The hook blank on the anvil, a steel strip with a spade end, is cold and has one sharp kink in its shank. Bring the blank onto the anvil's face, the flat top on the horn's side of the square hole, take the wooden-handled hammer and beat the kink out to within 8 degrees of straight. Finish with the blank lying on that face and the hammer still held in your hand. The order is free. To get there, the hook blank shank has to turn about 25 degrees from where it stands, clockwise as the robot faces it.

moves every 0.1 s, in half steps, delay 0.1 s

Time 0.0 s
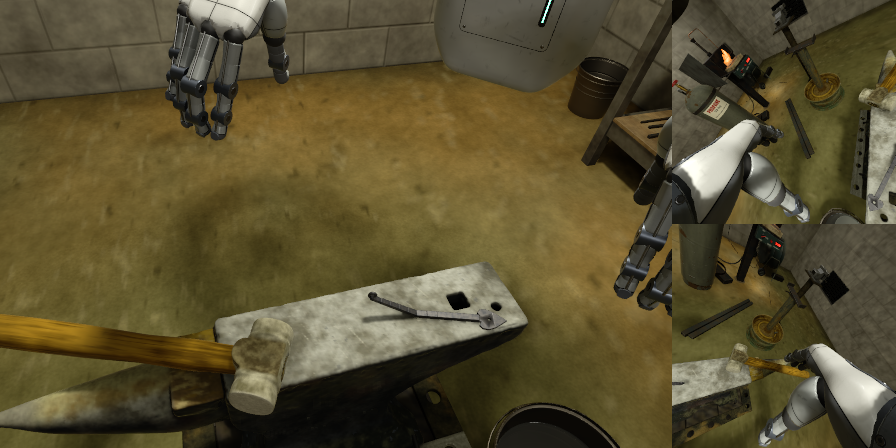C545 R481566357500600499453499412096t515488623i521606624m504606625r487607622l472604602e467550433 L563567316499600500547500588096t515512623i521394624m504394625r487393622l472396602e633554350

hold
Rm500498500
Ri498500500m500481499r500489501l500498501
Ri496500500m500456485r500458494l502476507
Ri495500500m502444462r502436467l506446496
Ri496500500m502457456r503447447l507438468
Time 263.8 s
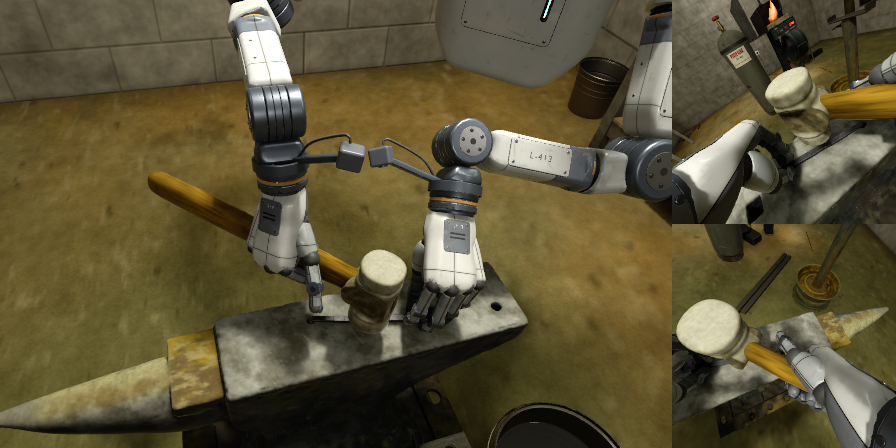C545 R501635352539589523452541422000t566597577i521529573m505528562r488529556l473534563e479572426 L532632340480597486493513599006t515464624i524443625m506443626r490460565l479461558e608598377

R482364498481498456500e457462536
R490466495496500493500e489486499
R513640519520498548500e546536449
R504600530517498526500e521524480
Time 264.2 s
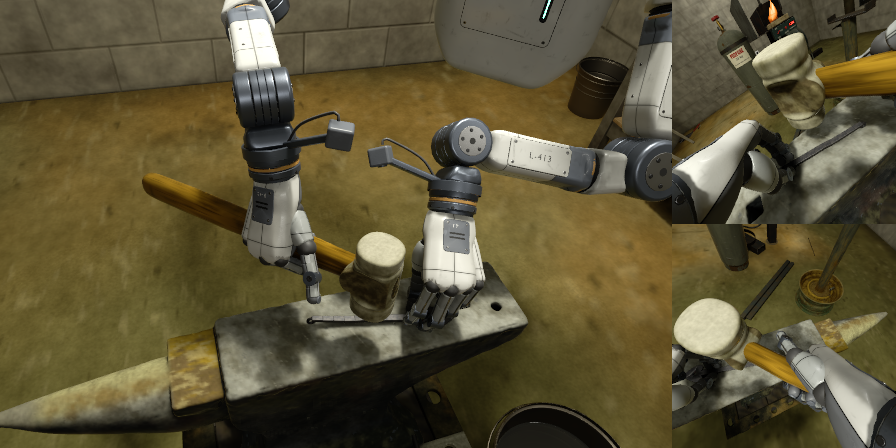C545 R500634352540588524451543424000t565597577i521530573m505529562r488529556l473533563e478572426 L532632340480597486493513599006t515464624i524443625m506443626r490460565l479461558e608598377

R490378495480496460500e464468531
R484408497487500473500
R504574505508498531500
R512650534525496544500
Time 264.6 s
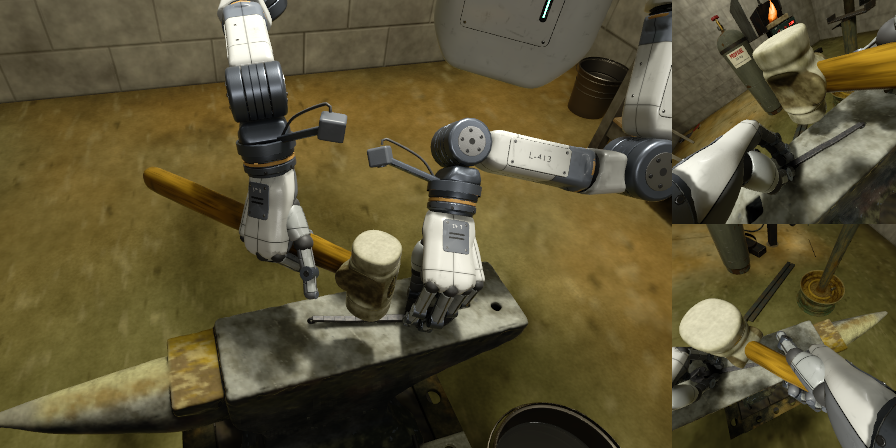C545 R500630352543587523455543422000t565597578i521533576m505530564r489529557l473533562e477570427 L532632340480597486493513599006t515464624i524443625m506443626r490460565l479461558e608598377

R494458500492500484500
R480374498484500459500
R492498496499500504500e501496485
R513654527526496550500e546536449
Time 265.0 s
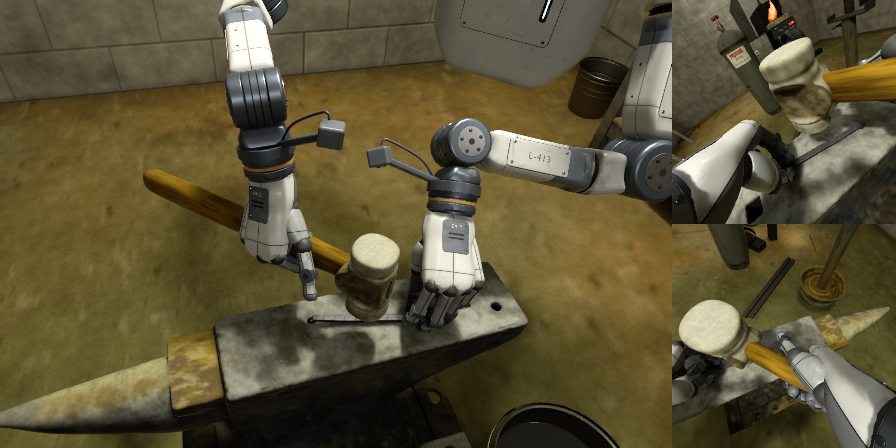C545 R500624350548586519457542420000t565597578i521532575m505530563r488529556l473533562e475569428 L532632340481597486493513599006t515464624i524443625m506442626r490460565l479461558e608598377

R501558523511498513500e508512491
R486362496478498455500e458464537
R486434496490502482500
R508616512517498543500
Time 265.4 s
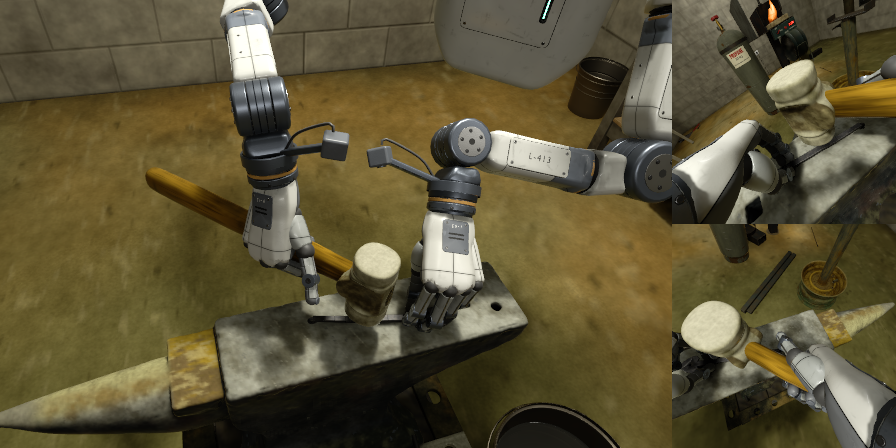C545 R500619350552584516458541419000t565597578i521532576m505530563r489529557l473533562e474568429 L531632340481597486493513599006t515464624i524443625m506442626r490460565l479461558e608598377

R509632533523498537500
R490410495484496472500
R480386498486500465500
R497532499504500518500e511504477
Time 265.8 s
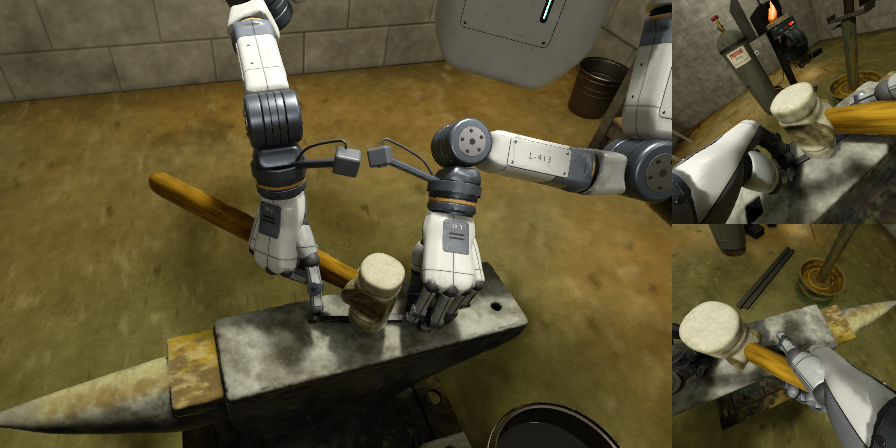C545 R500620351553583517459543420000t564597578i521533577m505530564r489529557l473533562e474569430 L531632340481597486493513599006t515464624i524443625m506443626r490460565l479461558e608598377

R503662535529496554500e543536454 Lt501500500
R463534534510498518500e493498504
R424372532492498475500e444448553
R429354514487502473500
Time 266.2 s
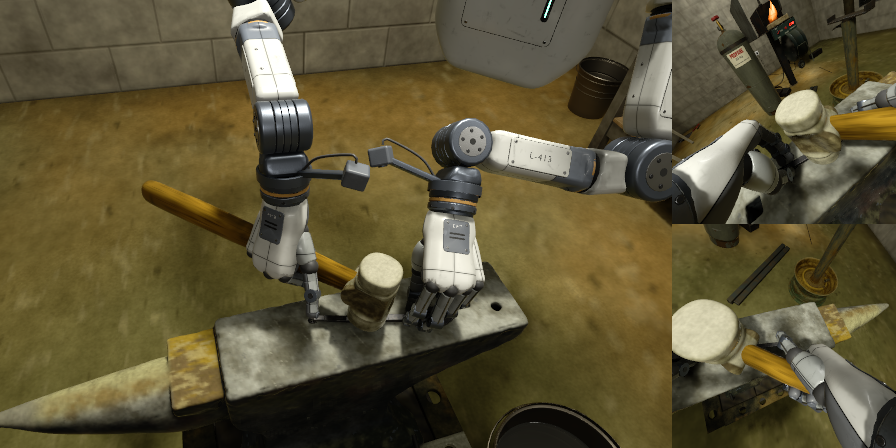C545 R493626357544586524455545423000t564597578i521533577m505530564r488529557l473533562e473567432 L531632340481597486493513599006t514464624i524443625m506443626r490460565l479461558e608598377

R478404492486498484500 Lt501499500
hold
hold
hold
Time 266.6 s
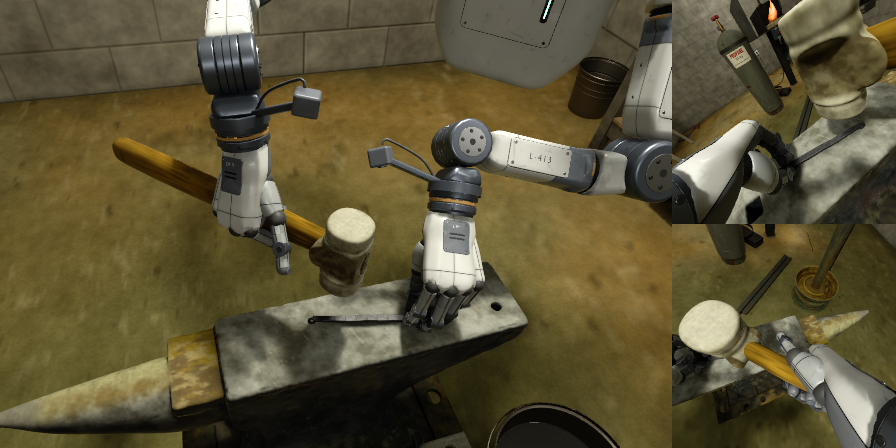C545 R490615356548585522458544421000t564597578i521533577m505530564r489529557l473533562e471564433 L531632340481597486493513599006t515464624i524443625m506443626r490460565l479461558e608598377

hold
R511472475490502489500
R521476457
R526580478506500523500
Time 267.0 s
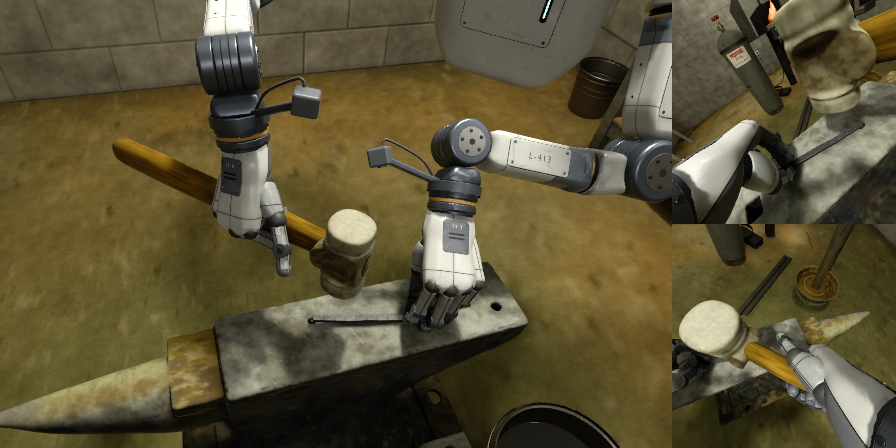C545 R493612351551584519459544420000t564597578i521533577m505530564r489529557l473533562e472563429 L531632340481597486493513599006t515464624i524443625m506443626r490460565l479461558e608598377

R518710523529500562500
R506616525517498530500e527532474
R493398498482494466500e465468527
R484382497482498466500
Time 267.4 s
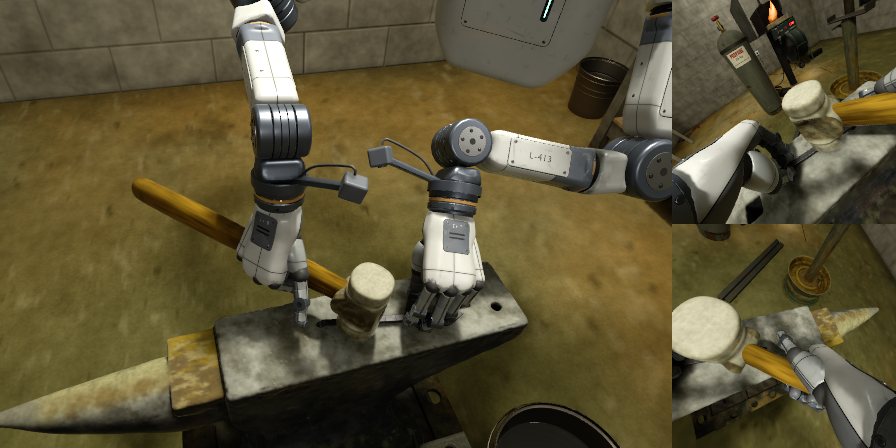C545 R494626353542587526454545424000t564597578i521533577m505530564r488530556l473533562e475567427 L531632340480597486493513599006t515464624i524443625m506443626r490460565l479461558e608598377

R501530502502500518500
R515668533526496552500
R500534513504498507500 Lt499500500
R489362499480494454500e458460533
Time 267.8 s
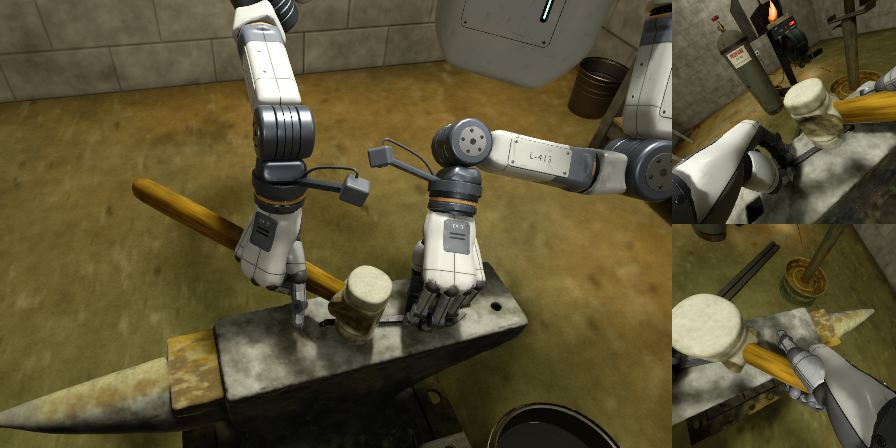C545 R495631352537589526451542424000t565597577i521531574m505529562r488529556l473533562e477569425 L531632340480597486493513599006t515464624i524443625m506443626r490460565l479461558e608598377

R489430498490498484500
R511610513516496541500
R510646535525498542500
R494432496487498479500
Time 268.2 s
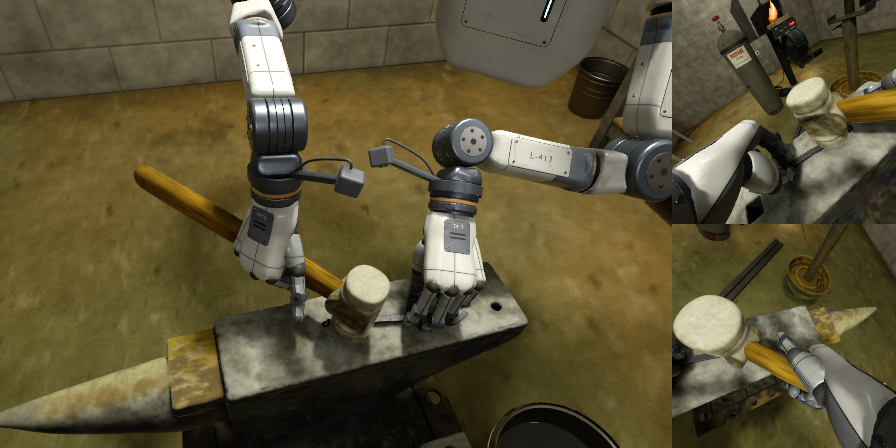C545 R495632351534591525449540424000t565597576i521530573m505529562r488529556l473533562e478569424 L531632340480597486493513599006t514464624i524443625m506443626r490460565l479461558e608598377

R488368496484496459500 Lt501500500
R496494495497498505500e501490485
R513660527526496552500e548538448
R502576525513496519500e514520485
